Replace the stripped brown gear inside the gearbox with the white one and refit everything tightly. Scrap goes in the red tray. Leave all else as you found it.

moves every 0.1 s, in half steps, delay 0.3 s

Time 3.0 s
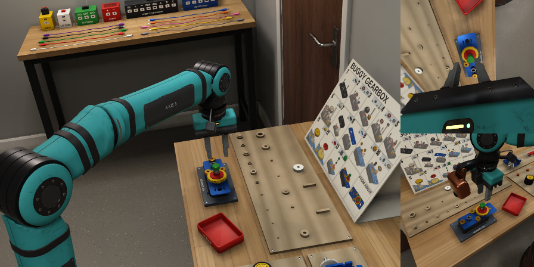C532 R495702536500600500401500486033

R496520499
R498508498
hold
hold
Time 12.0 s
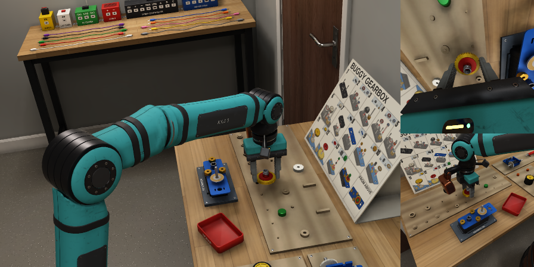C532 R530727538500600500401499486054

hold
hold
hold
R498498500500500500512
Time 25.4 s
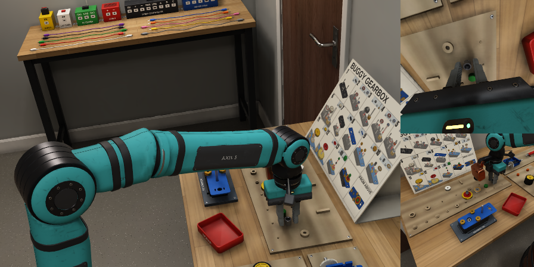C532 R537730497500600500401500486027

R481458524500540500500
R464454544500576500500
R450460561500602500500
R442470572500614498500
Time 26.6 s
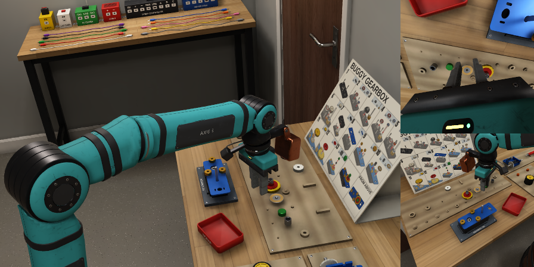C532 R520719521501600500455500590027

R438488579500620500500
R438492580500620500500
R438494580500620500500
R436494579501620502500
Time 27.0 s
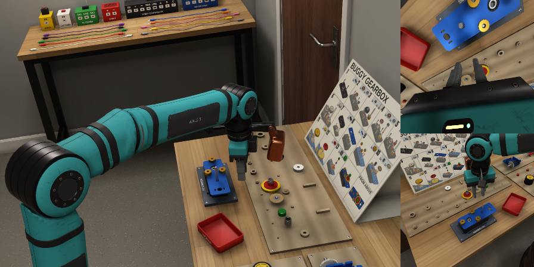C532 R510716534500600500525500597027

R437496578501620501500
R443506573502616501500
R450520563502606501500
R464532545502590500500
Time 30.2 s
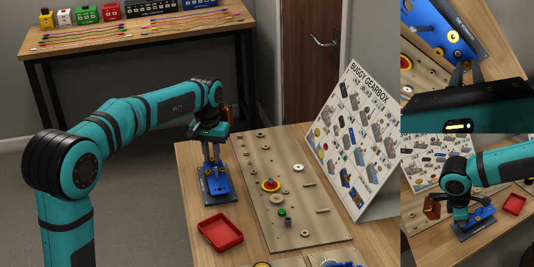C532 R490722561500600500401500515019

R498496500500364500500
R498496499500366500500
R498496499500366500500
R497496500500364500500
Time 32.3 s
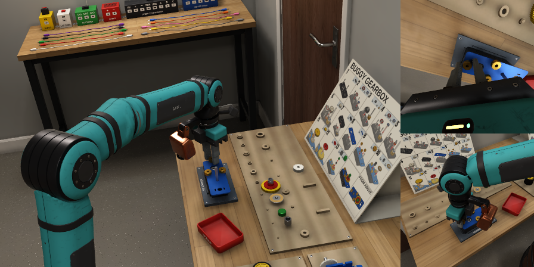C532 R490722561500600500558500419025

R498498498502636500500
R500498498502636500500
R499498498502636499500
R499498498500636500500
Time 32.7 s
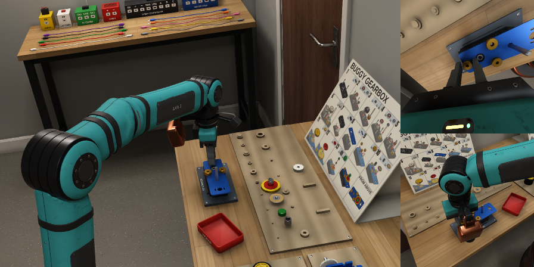C532 R489722561500600500483500402025

R499498499500636500500
R498496499500634500500
R499496497502634501500
R498498498502636500500
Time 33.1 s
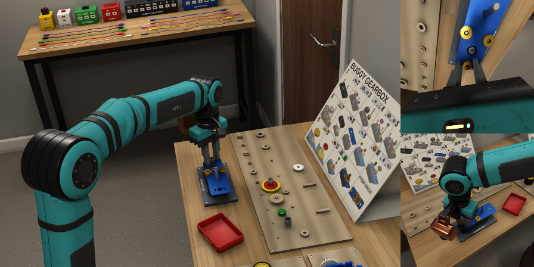C532 R489722561500600500411500454025

R498498498500636500500
R500498498500636498500
R499498498499636498500
R499498498500636500500
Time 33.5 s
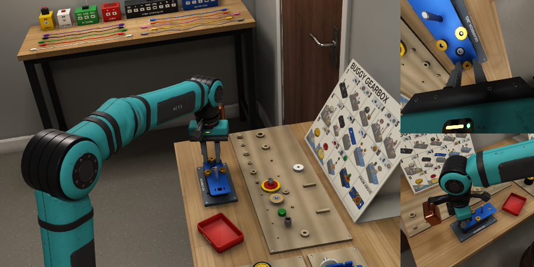C532 R489722561500600500402500522025

R499496499500636500500
R498496499500634500500
R498498499500634500500
R498498500500636500500
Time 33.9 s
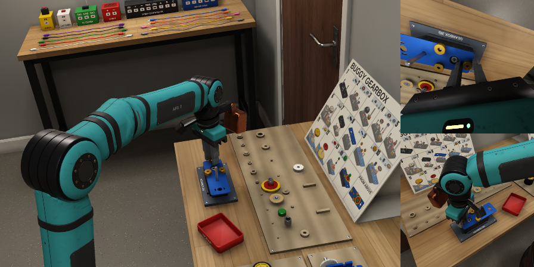C532 R489722561500600500458500591025

R500498500500636500500
R499498498500636500500
R499498498500636500500
R499498498500636500500
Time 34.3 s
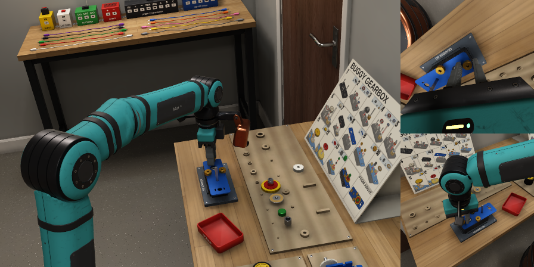C532 R489722561500600500527500596025

R498496499500636500500
R498496499500634500500
R498496499500602500474
R498498500500518500500
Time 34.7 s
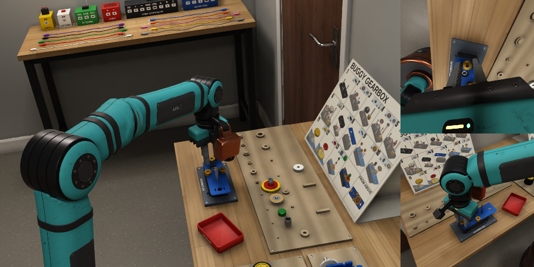C532 R489722561500600501593500537025

R500498498500438500500
R498498498500386500500
R498498498498368500500
R498498498498364500500
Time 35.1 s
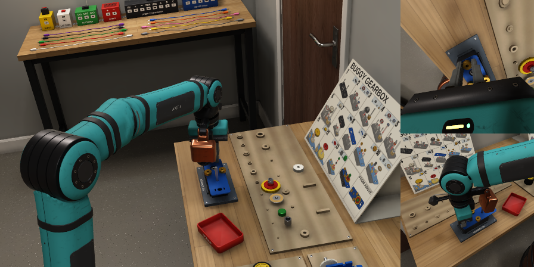C532 R489722561501600500600499494019

R498498499500364500500
R498498499500364500500
R499498499500364500500
R499498498500364500500
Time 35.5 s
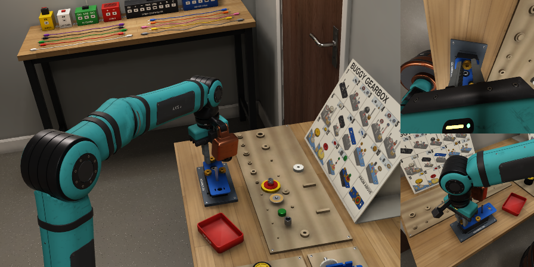C532 R489722561500600500582500557019

R499498498500364500500
R498498498500364500500
R498498498500364500500
R498498499500364500500
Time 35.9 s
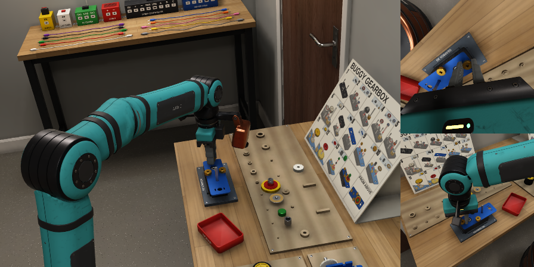C532 R489722561500600500515500599019

R498498499500364500500
R498498499500364500500
R499498498500364500500
R499498498500366500500
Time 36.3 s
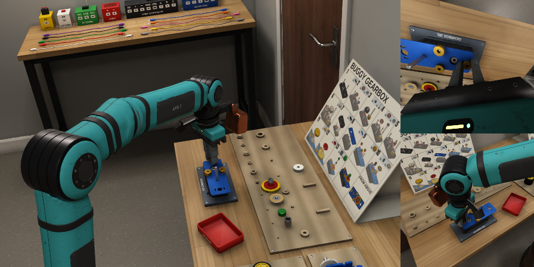C532 R489722561500600500438500579019

R499498498500366500500
R498498498500364500500
R498498498500364500500
R498498499500364500500
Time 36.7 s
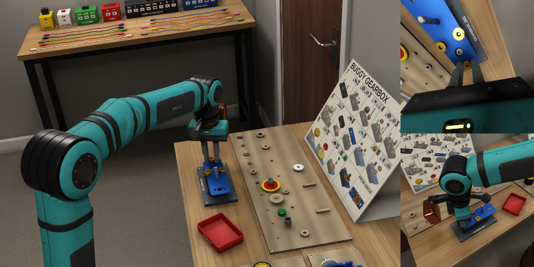C532 R489721561500600500400500500019

R498498499500364500500
R498498499500364500500
R499498498500364500500
R499498498500364500500
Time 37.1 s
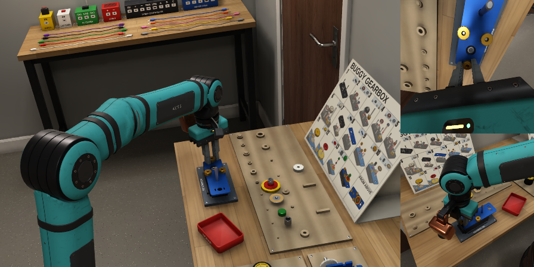C532 R489721561500600500424500434019

R500498498500364500500
R498498498500364500500
R498498498500366500500
R498498499498398499500
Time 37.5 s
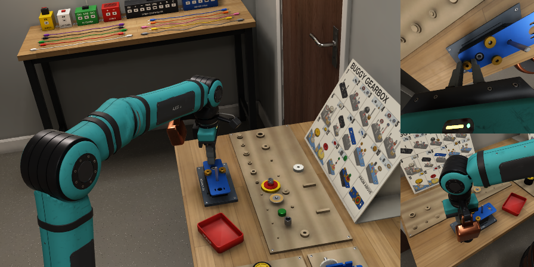C532 R489721561500600500496500400019

R498498499498440499500
hold
hold
hold
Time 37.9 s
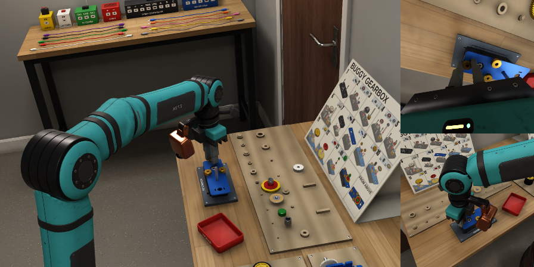C532 R489721561500600500566500425019

hold
R499498499501546499510
R499498499501590499506
R499498499500624500500
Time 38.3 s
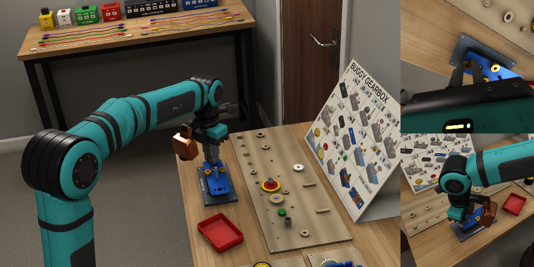C532 R489721561500600500574500432019

R498498499500634500500
R498498499500636500500
R498498498502636500500
R498496498502636500500
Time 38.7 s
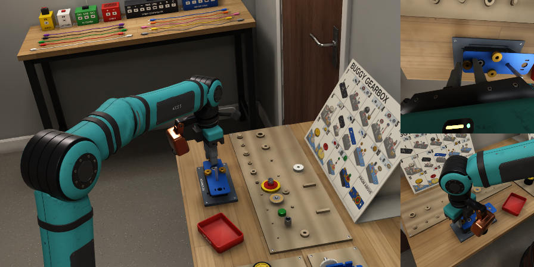C532 R489721561500600500531500405025

R500496498502636500500
R499498498500636500500
R499498498500636500500
R499498499500634500500
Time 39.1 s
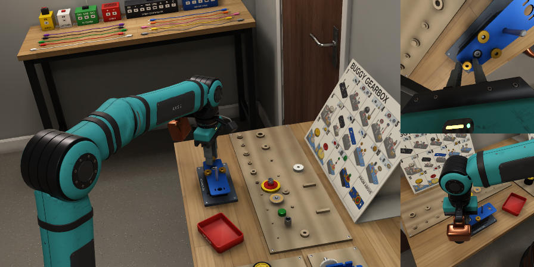C532 R489721561500600500443500418025

R498496499500634500500
R499498497500636500500
R498498498500636500500
R498498498500636498500
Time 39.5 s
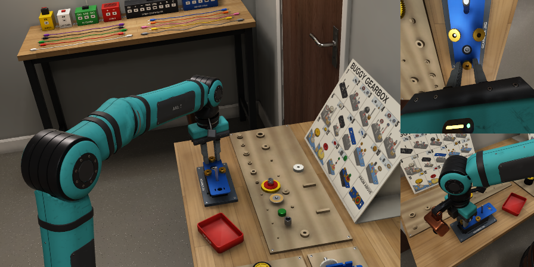C532 R489721561500600500401500484025

R498496499501636498500
R499498498502636499500
R499498498500636500500
R500498500500634500500
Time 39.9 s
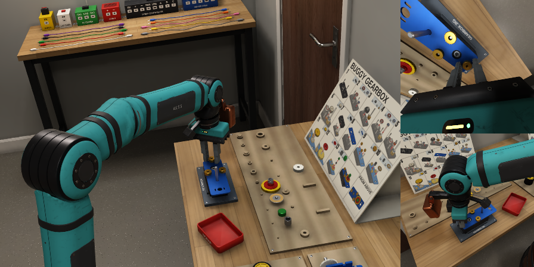C532 R489722561500600500421500561025

R500498500500634500500
R498496499500636500500
R498496498500636500500
R498498498500636500500
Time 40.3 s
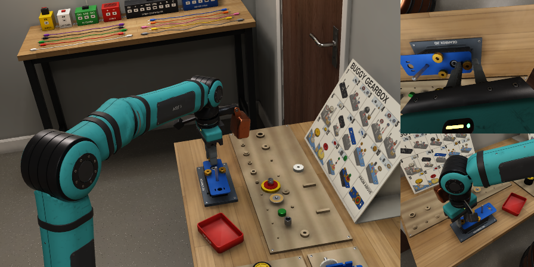C532 R489722561500600500479500598025

R499498498500636500500
R499498498500636500500
R500496500500636500500
R498498499500634500500
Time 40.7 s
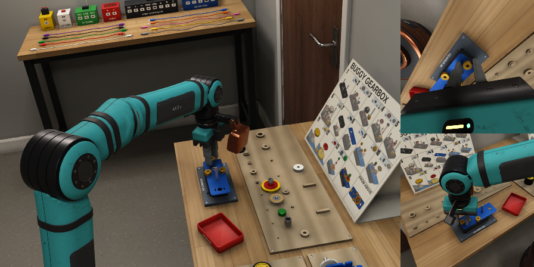C532 R489722561500600501557500582025

R498498499499634502500
R498498499499594502474
R500498500500510500500
R500498498500430500500
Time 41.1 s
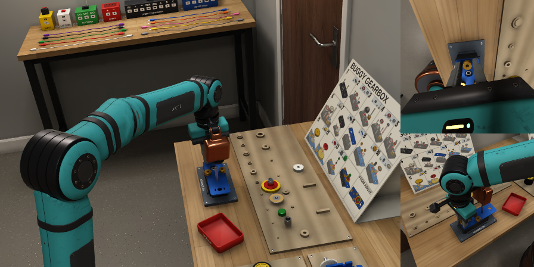C532 R489722561500600500599499516025

R498498498500382500500
R498498498500368500500
R499498498500364500500
R498498499500364500500
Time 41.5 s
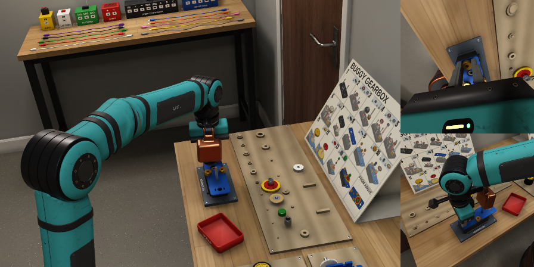C532 R489722561500600500599500513019

R498498499500364500500
R499496499500364500500
R499496498502364499500
R497498499502364499500
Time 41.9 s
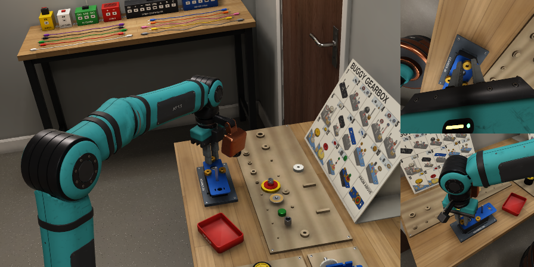C532 R489722561500600500559500581019

R498498498500366500500
R498498498500366500500
R498498499500364500500
R498496499500364500500
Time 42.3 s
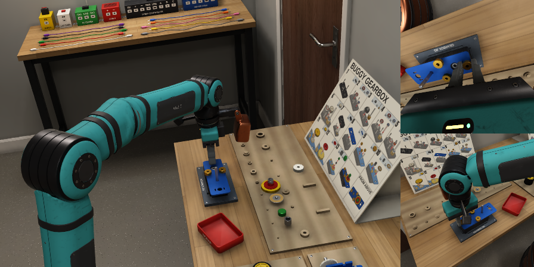C532 R489721561500600500472500596019

R498496499500364500500
R499498498500364500500
R499498498500364500500
R498498499500364500500
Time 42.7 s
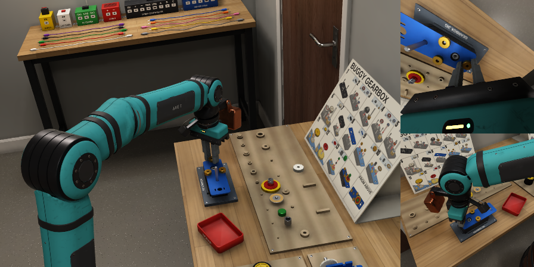C532 R489721561500600500411500546019

R498498498500364500500
R498498498500364500500
R498496499500364500500
R498496499499366502500
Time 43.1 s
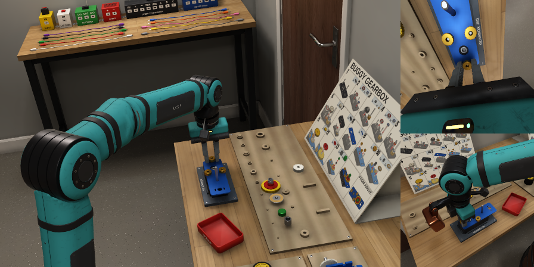C532 R489721561501600500403500477019

R499496499499366501500
R499496498500364500500
R499498498500364500500
R498498499500364500500
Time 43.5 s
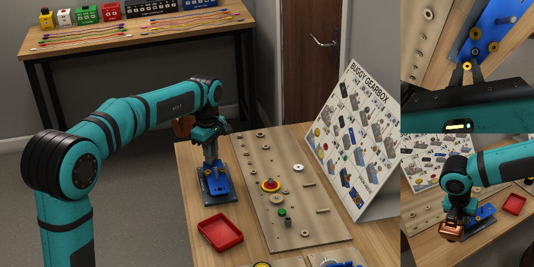C532 R489721561500600500458500409019

R498498498500364500500
R498498498500368500500
R498498499500400500500
hold
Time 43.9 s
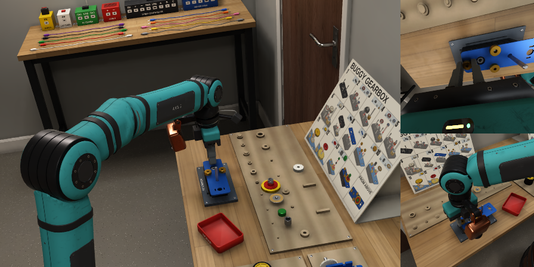C532 R489721561500600500537500407019

R499498499500480500500
hold
hold
hold
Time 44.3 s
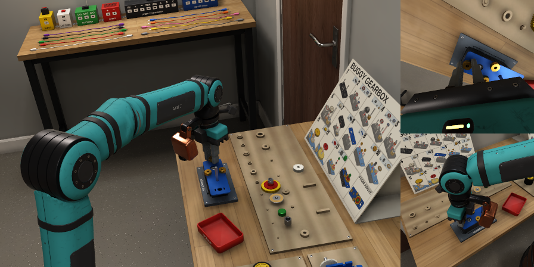C532 R489721561500600500573500431019

R499498499500544500510
R499498499500590500506
R499498499500624500500
R498496499500634500500
R498496499500636500500
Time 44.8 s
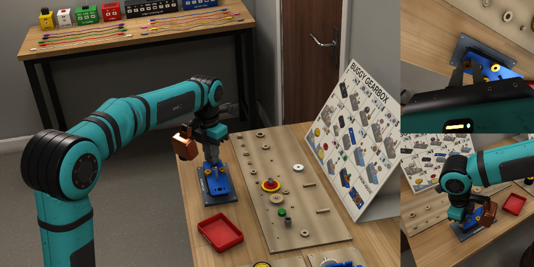C532 R489721561500600500570500428025

R498496498500636500500
R498498498500636500500
R500498498500634500500
R499498498502634499500
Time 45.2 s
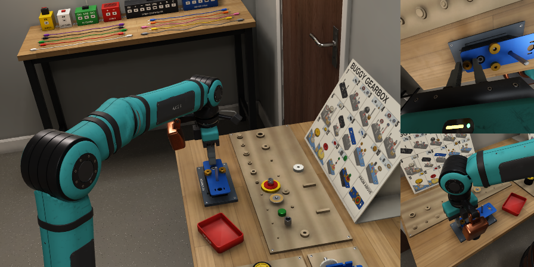C532 R489721561500600500501500400025

R499498498502636499500
R497498497501636499500
R498498499500636500500
R498498499500636500500
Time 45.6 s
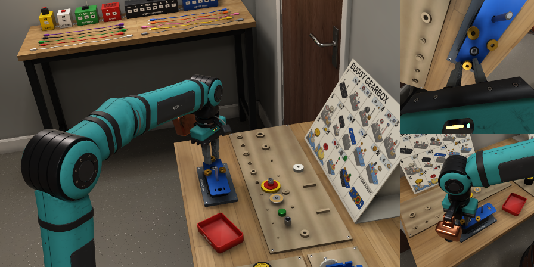C532 R490721561500600500422500438025

R498496500500636500500
R498496498502636500500
R500496498502634500500
R499498498500634500500
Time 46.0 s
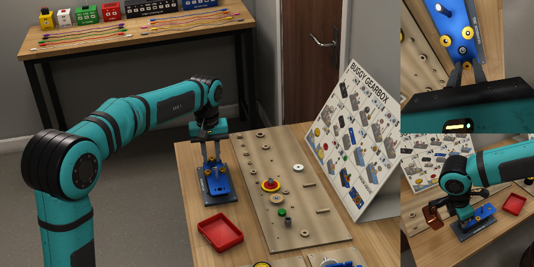C532 R489721561500600500401500515025

R499498498500636500500
R498498499500636500500
R498498499500636500500
R498498499500636500500
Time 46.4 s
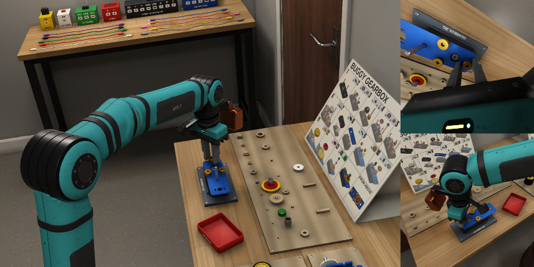C532 R489721561500600500442500581025

R500498500498636500500
R500498498498636500500
R499496498500636500500
R499496498500636500500
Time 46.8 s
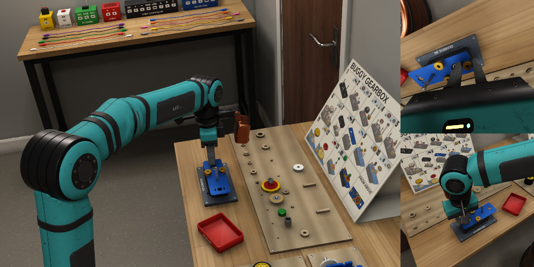C532 R489721561500600501509499600025

R499496498500634500500
R498498499500634500500
R498498499500636500500
R499498498500596500474
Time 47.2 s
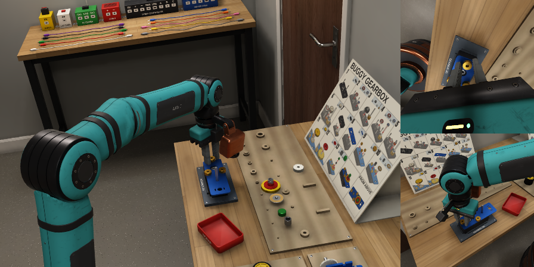C532 R489721561500600500579500561025

R498498498500510500500
R498498498500430500500
R498498498500382500500
R498498498500366500500
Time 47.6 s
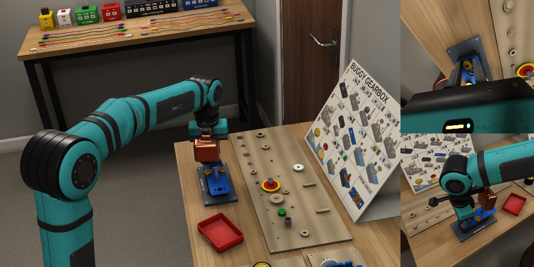C532 R489721561500600500600500490020

R498498500500362500500
R498498499500364500500
R498498499500364500500
R499498499500364500500
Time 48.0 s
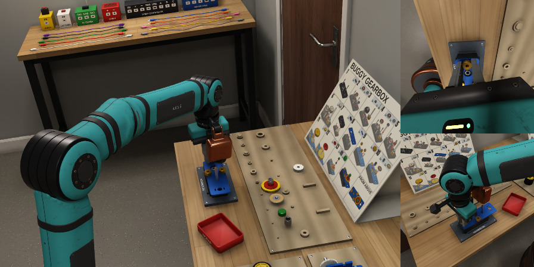C532 R489721561500600500591500541019

R499498498500364500500
R497498499500364500500
R498498498500364500500
R498498498500364500500
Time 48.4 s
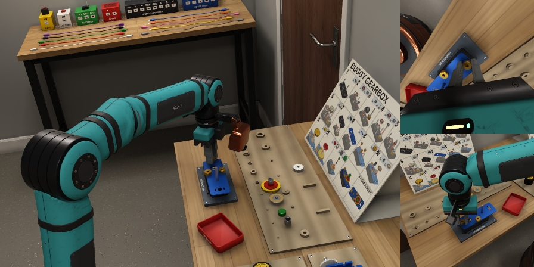C532 R490721561500600500532500595019

R498498499500364500500
R498498499500366500500
R498498499500366500500
R499498498500364500500
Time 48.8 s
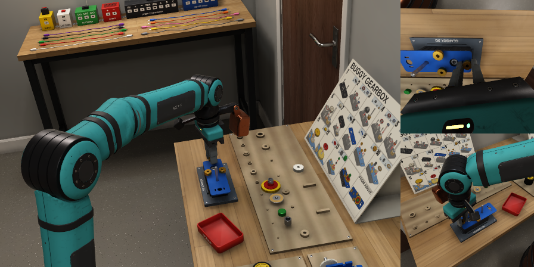C532 R489721561500600500445500583019

R499498498500364500500
R498498499500364500500
R498498498500364500500
R498498498500364500500
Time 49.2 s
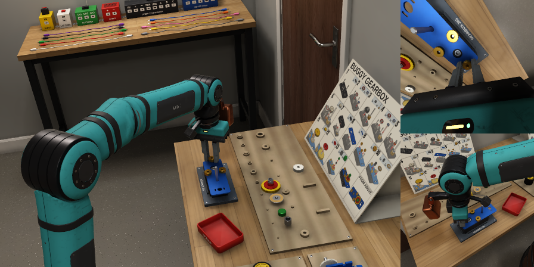C532 R489721561500600500402500518019

R498498499500364500500
R498498499500364500500
R499498499500364500500
R499498498500364500500
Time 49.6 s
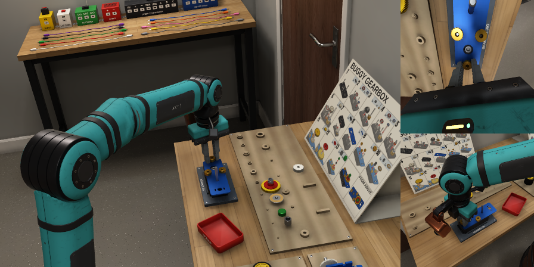C532 R489721561501600500414500449019

R499498498500364500500
R498498498500366500500
R498498498500366500500
R498498498500368500500
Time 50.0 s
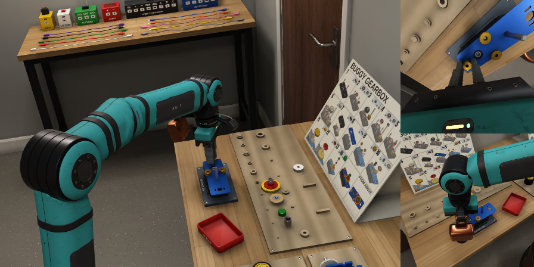C532 R489721561500600500478500403019

R498498499498400499500
R498498499498444499500
hold
hold
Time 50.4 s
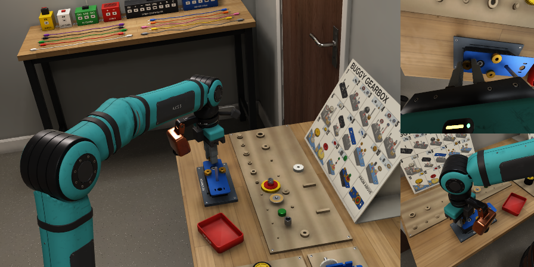C532 R489721561500600501562500421019

hold
R499498499500544500510
R499498499500590500506
R499498499500624500500
